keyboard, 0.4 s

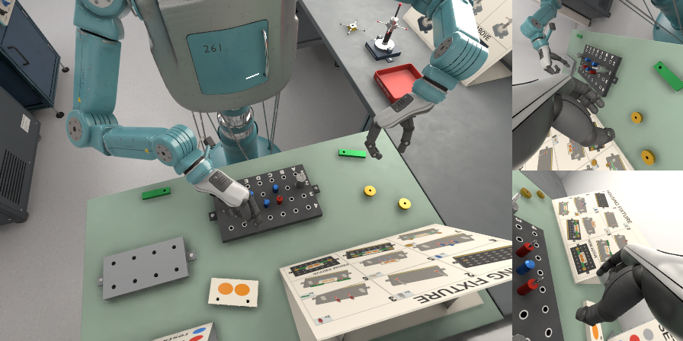R -56 607 227, 18 92 -36, 82 -34 -47, 44, tips 15 6 124, 15 87 125, 6 43 74. L 288 558 374, 16 91 -39, 99 -13 10, 38, tips 15 -20 125, 23 -74 125, 6 -73 125. Base. Camera 719, -4 86 50, 100 4 0

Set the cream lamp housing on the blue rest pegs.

R> a4 s40 i5 e13 l7
